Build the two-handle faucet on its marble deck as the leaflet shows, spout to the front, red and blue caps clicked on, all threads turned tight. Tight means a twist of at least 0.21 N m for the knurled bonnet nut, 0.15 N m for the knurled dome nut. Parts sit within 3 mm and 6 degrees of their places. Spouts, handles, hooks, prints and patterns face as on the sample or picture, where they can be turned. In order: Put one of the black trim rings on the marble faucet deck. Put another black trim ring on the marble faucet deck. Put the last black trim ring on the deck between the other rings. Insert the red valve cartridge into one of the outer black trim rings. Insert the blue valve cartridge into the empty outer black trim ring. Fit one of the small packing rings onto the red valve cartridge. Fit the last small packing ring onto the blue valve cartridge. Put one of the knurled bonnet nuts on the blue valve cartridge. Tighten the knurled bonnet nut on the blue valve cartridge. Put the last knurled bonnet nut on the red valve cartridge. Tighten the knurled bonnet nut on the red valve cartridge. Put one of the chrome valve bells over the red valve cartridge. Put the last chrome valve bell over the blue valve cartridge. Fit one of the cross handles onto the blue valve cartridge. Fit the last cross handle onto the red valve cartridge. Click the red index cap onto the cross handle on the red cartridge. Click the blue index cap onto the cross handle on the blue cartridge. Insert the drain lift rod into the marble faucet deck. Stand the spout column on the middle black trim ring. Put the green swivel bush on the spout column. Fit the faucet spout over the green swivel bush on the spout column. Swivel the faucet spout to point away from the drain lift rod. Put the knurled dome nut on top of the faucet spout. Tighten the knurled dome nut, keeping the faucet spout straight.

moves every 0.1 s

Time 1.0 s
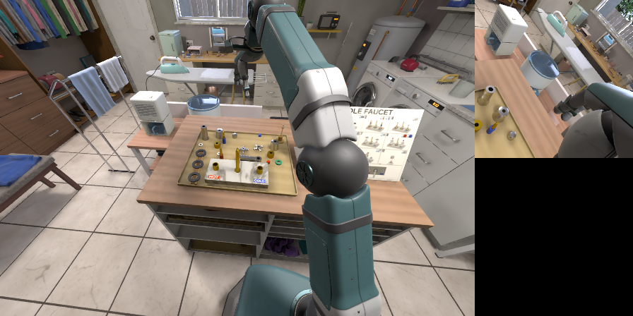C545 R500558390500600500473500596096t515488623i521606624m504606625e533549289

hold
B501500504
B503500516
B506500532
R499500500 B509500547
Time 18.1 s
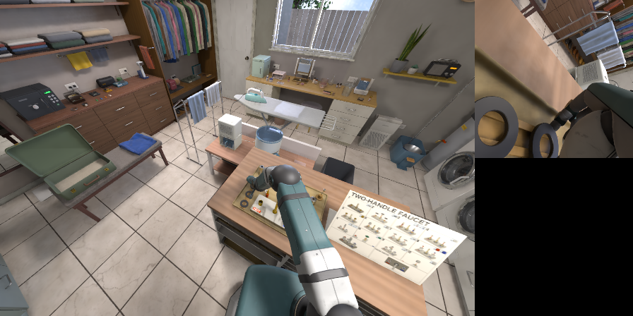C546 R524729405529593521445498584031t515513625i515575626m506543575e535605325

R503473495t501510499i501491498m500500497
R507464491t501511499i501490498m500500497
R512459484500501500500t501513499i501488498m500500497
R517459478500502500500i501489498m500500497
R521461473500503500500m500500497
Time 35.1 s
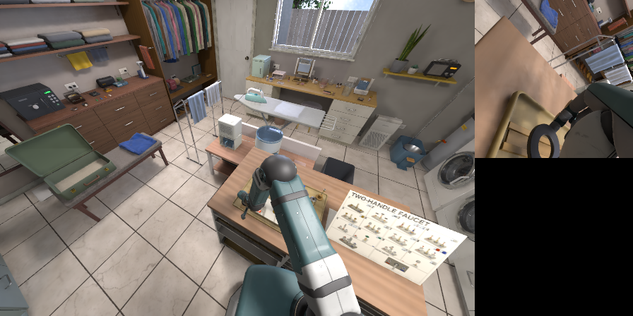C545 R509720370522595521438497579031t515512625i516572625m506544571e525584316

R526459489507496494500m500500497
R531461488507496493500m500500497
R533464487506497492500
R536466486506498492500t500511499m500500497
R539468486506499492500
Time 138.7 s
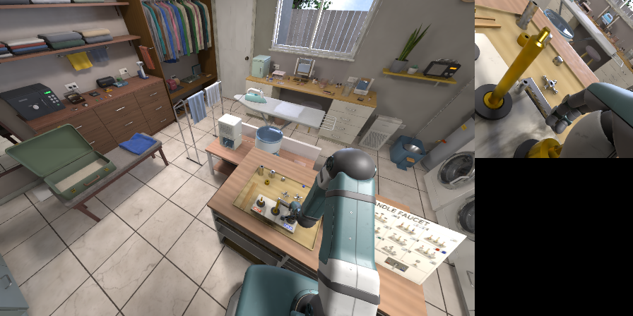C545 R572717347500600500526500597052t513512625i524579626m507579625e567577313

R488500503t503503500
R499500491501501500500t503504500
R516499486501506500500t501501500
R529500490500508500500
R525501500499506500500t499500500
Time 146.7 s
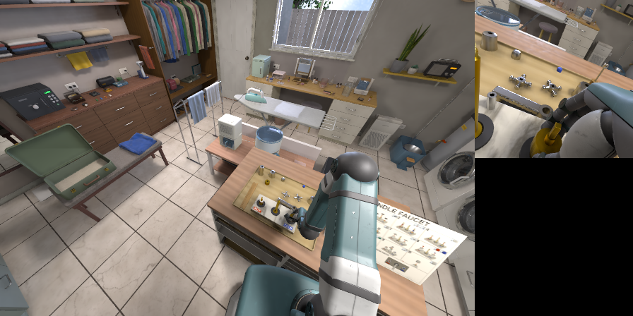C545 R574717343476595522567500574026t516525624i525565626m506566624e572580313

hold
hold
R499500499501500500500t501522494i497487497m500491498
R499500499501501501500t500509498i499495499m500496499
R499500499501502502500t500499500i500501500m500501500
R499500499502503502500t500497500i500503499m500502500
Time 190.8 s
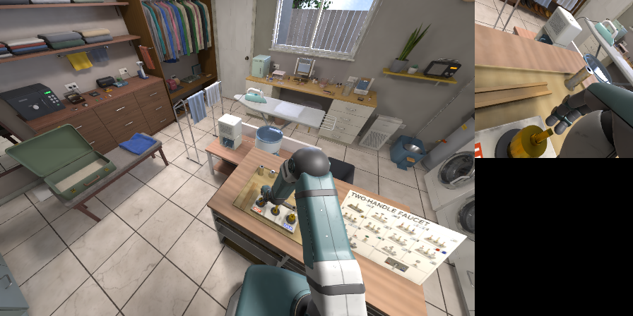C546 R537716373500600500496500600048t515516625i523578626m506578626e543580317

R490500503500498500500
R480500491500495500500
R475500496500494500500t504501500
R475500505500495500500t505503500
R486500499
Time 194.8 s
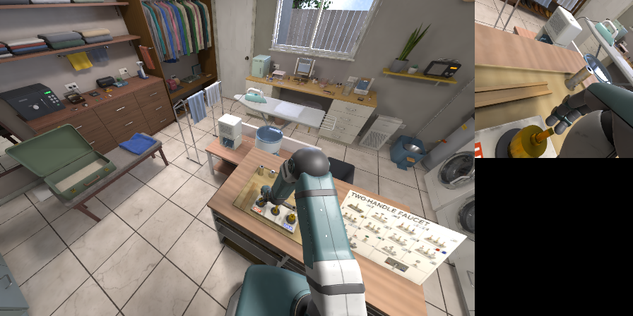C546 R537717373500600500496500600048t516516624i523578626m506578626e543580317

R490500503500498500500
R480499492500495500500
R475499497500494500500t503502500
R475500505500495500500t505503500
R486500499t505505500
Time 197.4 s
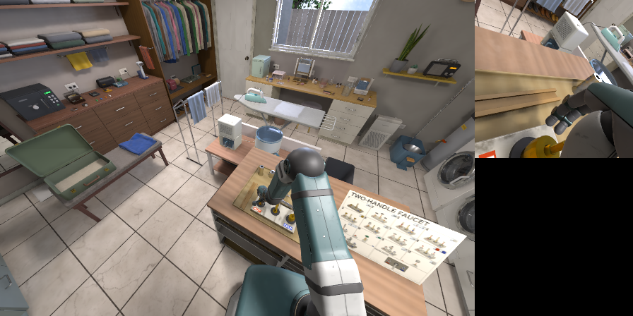C545 R531717372500600500490500599052t512511624i523578626m506578626e540580318

R486500500t505505500
R502499490t503506500
R522499491501505500500t500502500
R535500500500508500500t499500500
R526501511500506500500
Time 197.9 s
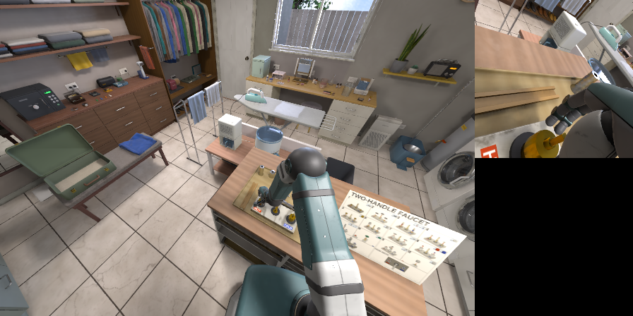C545 R535717371500600500494500600047t516516624i523578626m506578626e543580318

R508501514500502500500
R491500502500498500500
R480499491500495500500
R474499497500494500500
R474500505500495500500
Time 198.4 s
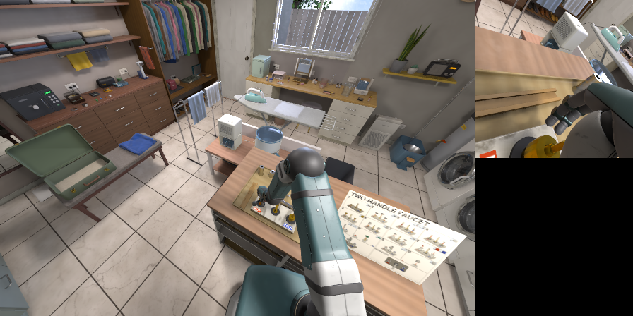C545 R531717372500600500490500599052t512511624i523578626m506578626e540580318

R486500499t504505500
R501500490t503506500
R521500491500504500500t501502500
R533500499500508500500t499500500
R524500508
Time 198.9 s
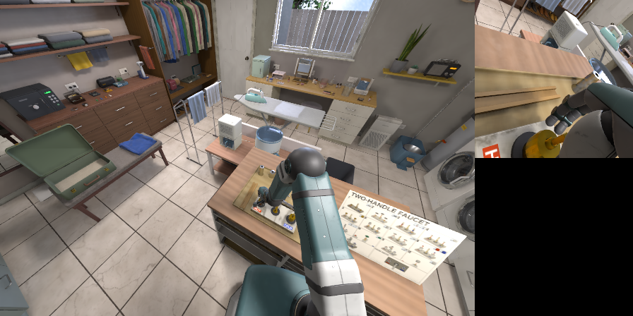C545 R535717371500600500494500600047t516516624i523578626m506578626e542580317

R508500511500502500500
R493500503500499500500
R482500494500496500500
R477500497500495500500t502501500
R477500503500495500500
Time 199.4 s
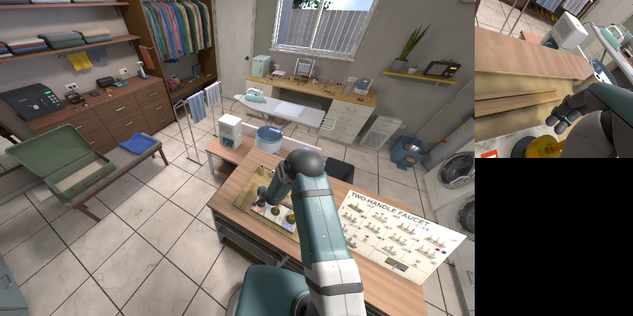C545 R531717372500600500490500600051t513513624i523578626m506578626e540580318

R488500498t503503500
R502500491500500500500t502504500
R520500493500504500500t500501500
R531500501500507500500
R523500509500505500500
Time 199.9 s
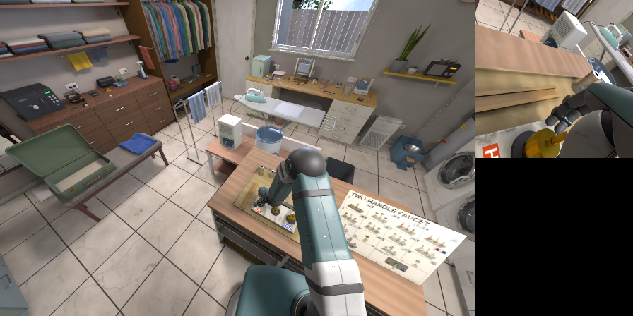C545 R535717370500600500494500600047t516516624i523578626m506578626e542580317

R507500512
R492500503500498500500
R482500493500496500500
R477500497500495500500
R477500503500495500500t503502500
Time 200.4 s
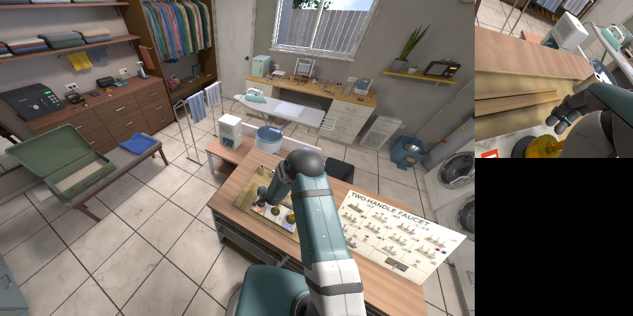C545 R531717372500600500490500600050t513513624i523578626m506578626e540580318

R488500499t503503500
R503500491500501500500t502503500
R520499492500505501500t500501500
R530499500500507500500
R523500509500505500500
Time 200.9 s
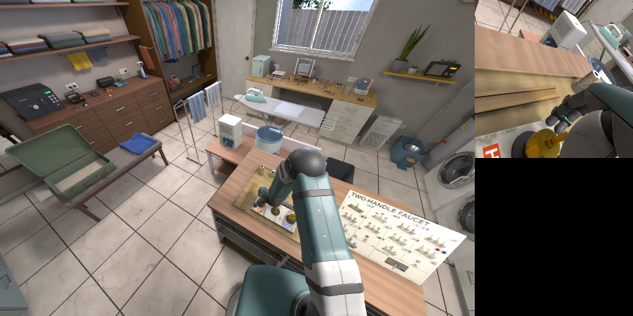C545 R535717370500600500494500600048t516516624i523578626m506578626e542580317

R508501512
R492500504500498500500
R482500494500496500500
R477499497500495500500
R477500503500495500500t504502500
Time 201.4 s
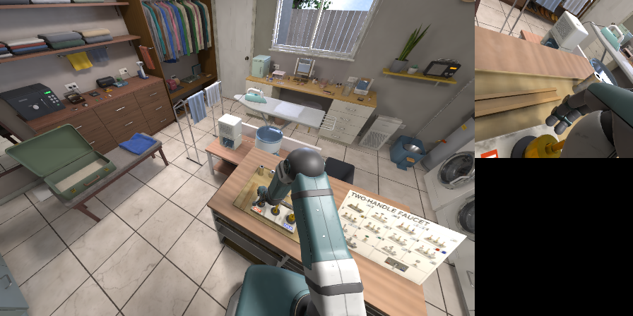C545 R531717372500600500491500600051t513513624i523578626m506578626e540580318

R488500498
R502500491500500500500t502504500
R520499493500504500500t500501500
R531500501500507500500
R523500509500505500500
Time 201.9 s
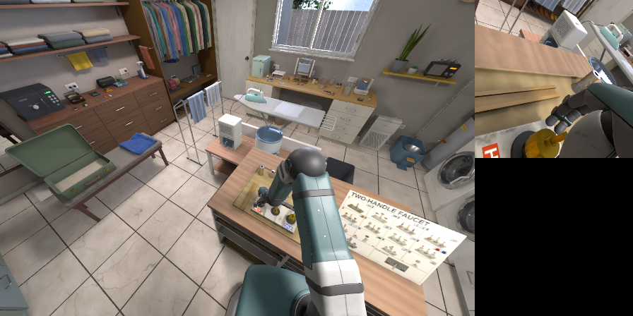C545 R535717370500600500494500600047t516516624i523578626m506578626e542580317

R507500512
R492500503500498500500
R482500493500496500500
R477500497501495500500
R477500503501495500500
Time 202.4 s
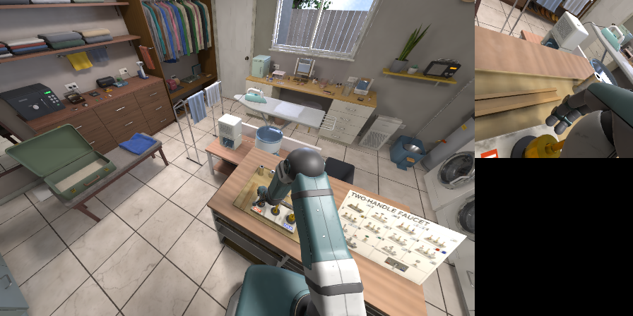C545 R531717372500600500490500600050t514513624i523578626m506578626e540581318

R488500499t503503500
R501500490500500500500
R511499490500503500500t500501500
R515499495500504500500
R510500498
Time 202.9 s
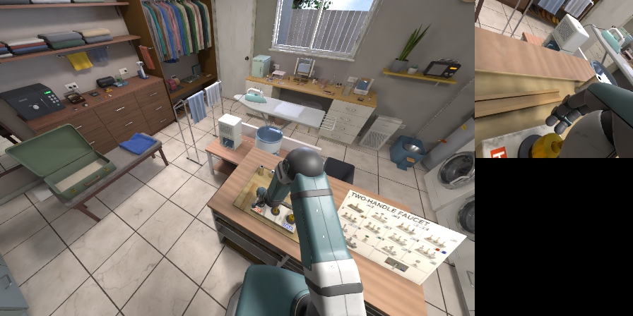C545 R532717369500600500491500600048t516515624i523578626m506578626e540580317

hold
hold
hold
hold
R499500500500495496500t500501500i500499500m500499500
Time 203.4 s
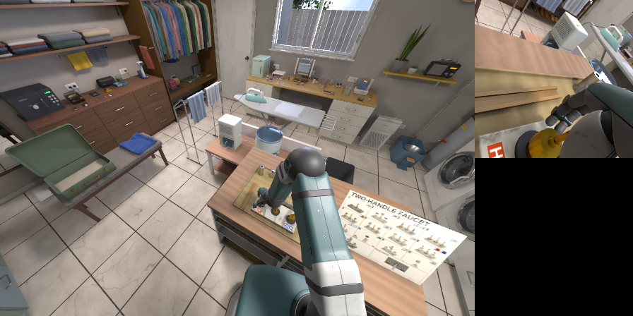C545 R533717369500600500491500600048t515515624i523578626m506578626e541580317

R499500499501489493500
R498500498502487491500
R498500498502487491500
R499500499502488491500
R499500500503488492500
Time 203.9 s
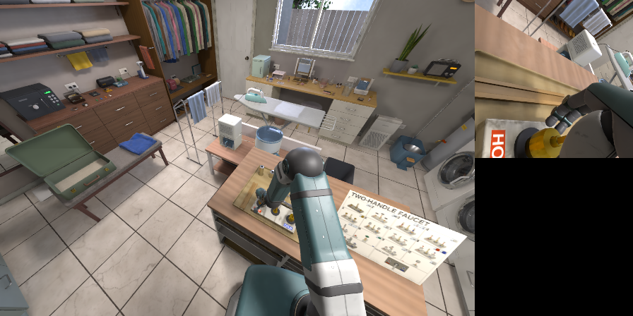C545 R532717368515599505469500595046t516516624i523577626m506577626e539579317

R498500499503488491500
R498500498504487491500
R499500498504488491500
R499501498504489492500
R499501499503493495500
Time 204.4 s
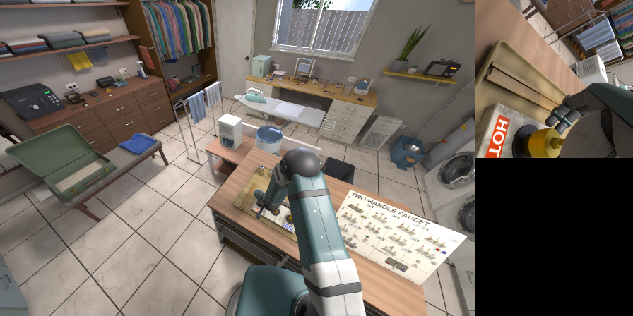C545 R532717368529594517448500586046t516516624i523577626m506577626e538580317

hold
hold
Rt500505500i500495500m500494500
hold
Ri500495500m500494500
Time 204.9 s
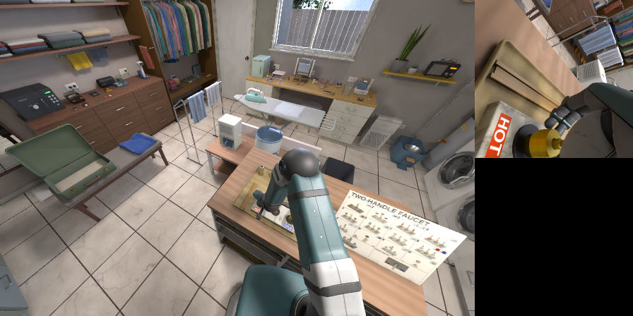C545 R532717368530594519446500584038t516520624i523573626m506572626e537580317

Rt499504500i500495500m501494500
Rt499504500i500495500m501494500
Rt500504500i500495500m500494500
R500500499t500504500i500494500m500499499
R500500499t500501500i500499500m500497499
R501500500498505504500t501510498i500495499m500493498
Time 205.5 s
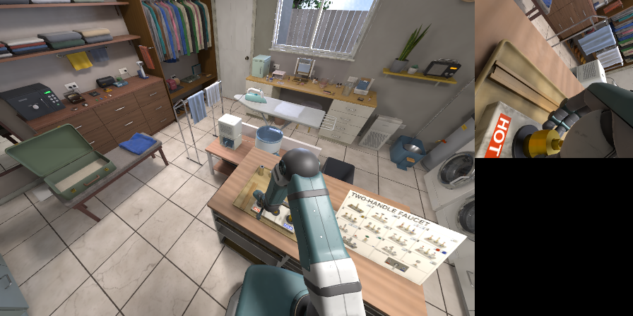C545 R532717368530594519446500584030t515523625i524568626m507569626e537580317

R501499501495511508500t502519495i499491497m499488496
R501499501495513510500t502521494i499490497m499488495
R502499501496514510500t502516495i499492497m499490496
R502499500496514509500t502516496i499493498
R502499500497513509500m500491497
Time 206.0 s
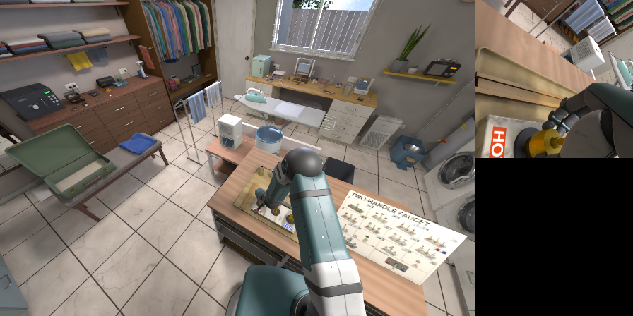C546 R532717368516599506468500595026t515525624i524566625m506567625e539579317

R502499500498513509500t502517496m500490497
R502499500498514510500t502519494i498491497m500489496
R502499500498514510500t503522493i498489497m500488495
R502500500499514509500t503523493m500487495
R502500499499514509500
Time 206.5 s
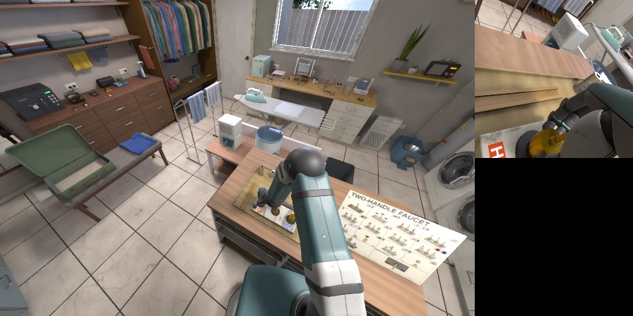C546 R533717368499600500493500600026t515526624i524566625m506567625e541580317

R502499499500514510500t501516496i499492498m500491498
R501500499501513510500m500491497
R501500498501513510500t502519494i498491497m500490497
R501500498501513510500t502516496i499493498m500491498
R501500498502513510500t502518495i498491497m500490497
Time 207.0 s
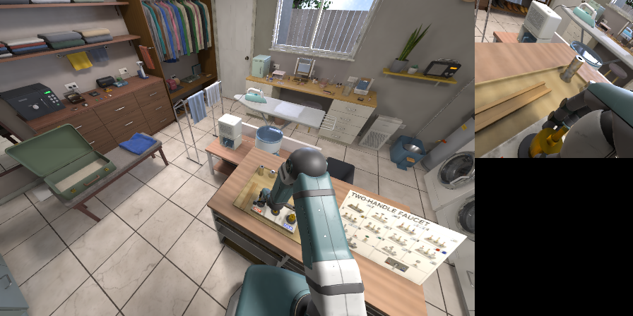C546 R533717368481598504519500598026t515525624i524566625m506567625e542580317

R501500498502513510500t503521494i498490497m500489496
R501501498502512510500t503523493i498489497m500487496
R501500498502508506500
hold
R499500499m499488496
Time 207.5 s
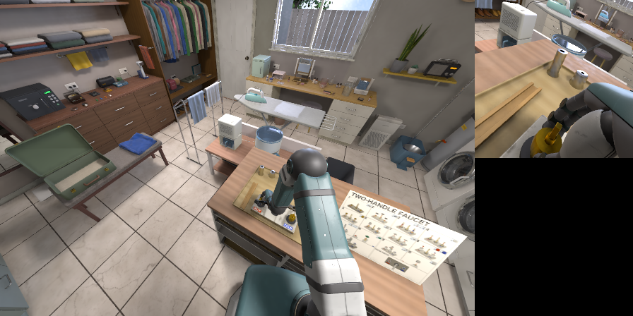C546 R533717368470595512535500594026t515525624i524566625m507567625e543582318

hold
Rt501518495i499491497m499491497
R499500499500500501500t500506498i500497499m500497499
R499500499500501501500t500499500i500501500m501501500
R499500499500502502500t500497500i500503500m501503500
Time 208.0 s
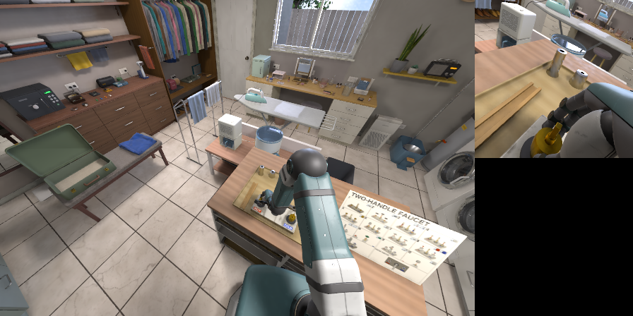C545 R533717368469594512536500593028t515524624i524567625m506567625e543582318

R499500499501503503500t500495500i499505500m501505500
R499500499t500490500i499511500m500510500
Rt500493500m500511500
Rt500496500i500505499m500506500
Ri500501499m500501500
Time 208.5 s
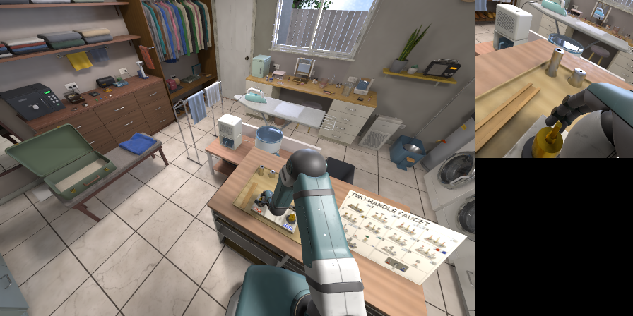C545 R533717368467593514538500592048t515516624i523578625m507579625e543582318

Ri500499500
hold
hold
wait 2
R499499500498495496500i500501500m500501500
R498499501497490491500
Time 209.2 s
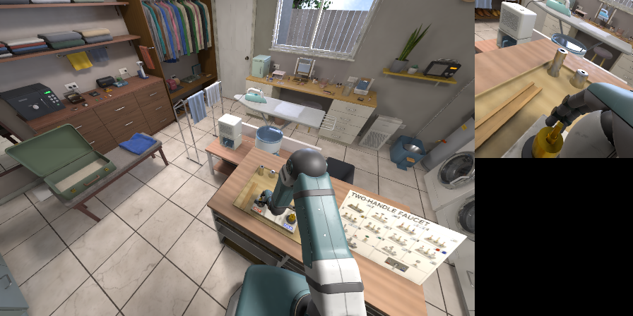C545 R533717368470595510533500594047t515516624i523578625m507578625e543582318

R498499501497488490500
R498499501497488490500
R499499501498487490500
R499500501499487491500
R498500501499488491500
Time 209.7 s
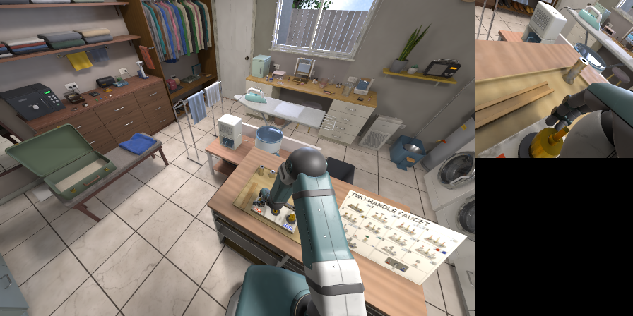C545 R532717368487599502510500600048t515516624i523578625m507579625e542580317

R500500501499488491500
R509500504499490491500
R517500508500493492500
R513500513500496495500
R503500514500498498500
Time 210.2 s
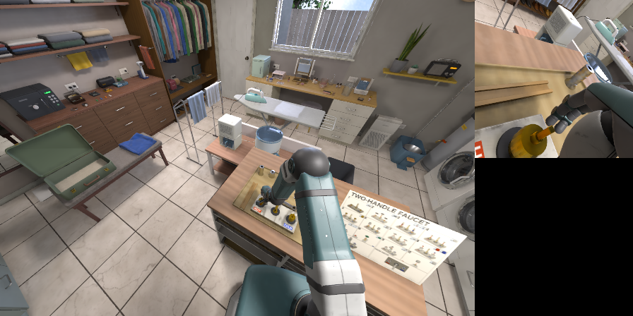C545 R537717373500600500496500600048t515516624i523578625m507579625e543580317

R490500503500497500500
R479500491500496500500
R474499496501495500500
R475500505501495500500t504502500
R486500499t503503500
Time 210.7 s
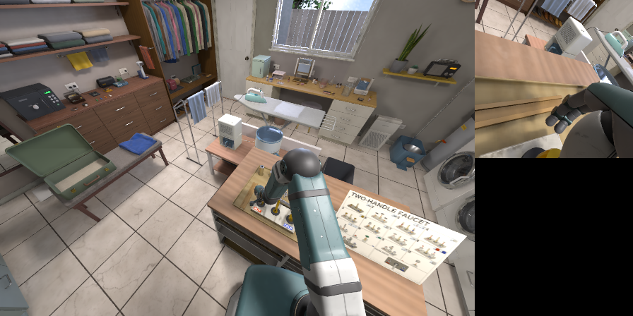C545 R527717372500600500487500599050t515514624i523578625m507579625e539581317

R501500489t502504500
R521499490500505501500t500501500
R533500499500508501500
R524501508499505500500
R508500511
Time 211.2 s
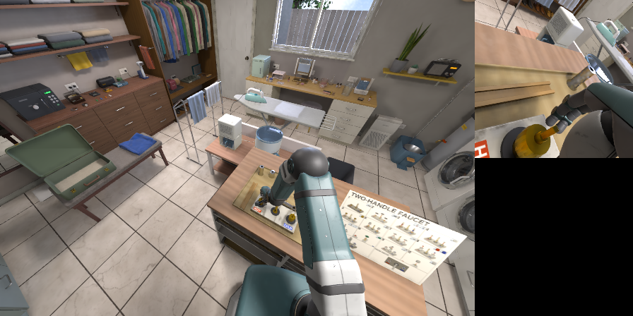C546 R536717372500600500495500600048t516516624i523578625m507579625e543580317

R492499503500498500500
R482500494501496500500
R478500497501495500500
R478500503500495500500
R488500498
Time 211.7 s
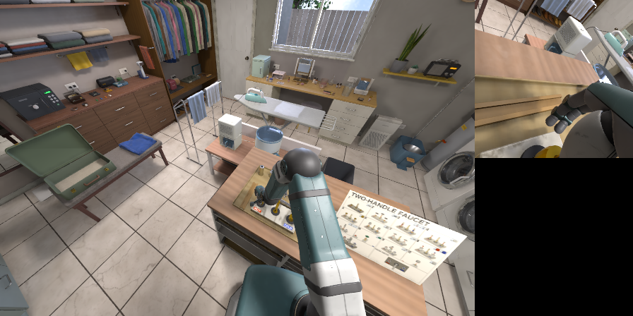C545 R528717372500600500488500599049t515514624i523578625m507579625e539580317

R502500490500501500500
R520499492500505500500
R531500501500507500500
R522501509500505500500
R507500512
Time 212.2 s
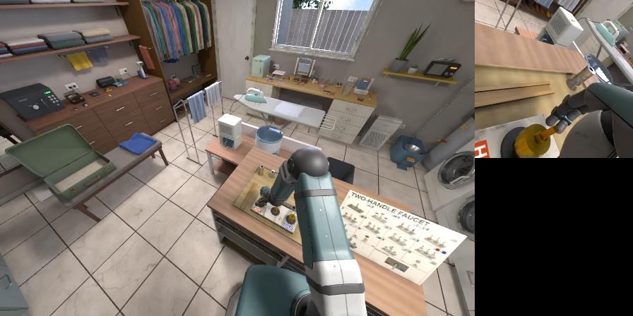C546 R536717371500600500495500600048t515515624i523578625m507579625e543580317

R492499504500498500500
R482500494500496500500
R478500497500495500500
R478500503500495500500
R488500498
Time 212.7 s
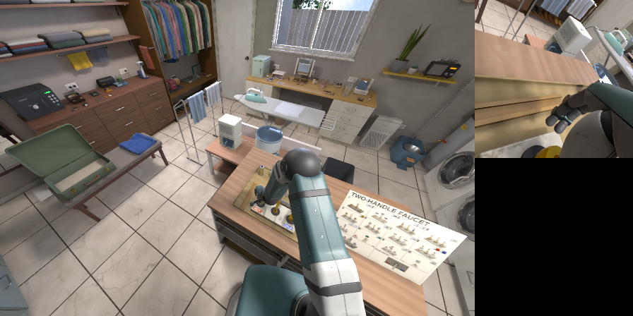C545 R528717372500600500488500599049t515514624i523578625m507579625e539580317

R501500489500500500500t501502500
R511499490500502500500
R515499495500503500500
R510500499t499500500
R504500500500501500500
